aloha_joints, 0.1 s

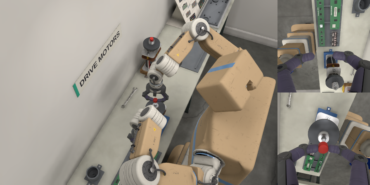R joints 130 -4 -108 92 -68 37 -9, 350 -38 279, 0 0 -100, -96 -28 0, 17, tips 0 -18 129, 0 15 131. L joints 142 32 -109 127 -71 39 5, 295 217 315, 0 0 -100, 100 1 0, 37, tips 0 27 130, 0 -27 130. Torso joints 487. Base. Camera 79 601 1388, 28 -49 -83, -89 -45 -4
[2.482, 0.550, -1.901, 2.210, -1.244, 0.687, 0.089, 0.29, 0.000, 0.027, 0.130, 0.000, -0.027, 0.130, 2.265, -0.066, -1.882, 1.599, -1.189, 0.654, -0.164, 0.13, 0.000, -0.018, 0.129, 0.000, 0.015, 0.131, 0.487, 0.000, 0.000, 0.000]

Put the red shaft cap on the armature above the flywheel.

[2.483, 0.550, -1.901, 2.210, -1.244, 0.687, 0.090, 0.29, 0.000, 0.027, 0.129, 0.000, -0.028, 0.130, 2.240, -0.065, -1.885, 1.615, -1.178, 0.622, -0.146, 0.02, 0.000, -0.014, 0.127, 0.000, 0.007, 0.127, 0.487, 0.000, 0.000, 0.000]
